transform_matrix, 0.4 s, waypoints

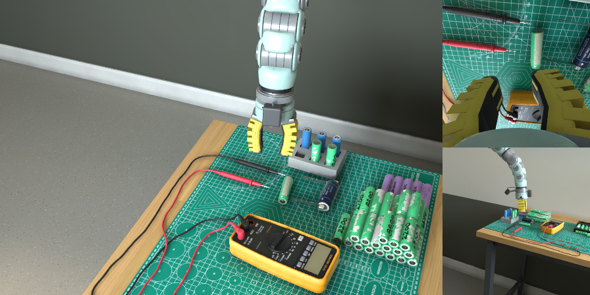R 430 -406 110, 2 -19 -98, 97 23 -2, 33. Camera 678 -1127 748, -34 69 -64, 91 41 -4
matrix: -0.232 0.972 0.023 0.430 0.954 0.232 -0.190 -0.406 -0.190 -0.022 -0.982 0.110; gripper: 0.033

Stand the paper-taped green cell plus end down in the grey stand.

matrix: -0.155 0.987 0.029 0.454 0.967 0.158 -0.200 -0.394 -0.202 -0.003 -0.979 0.096; gripper: 0.031
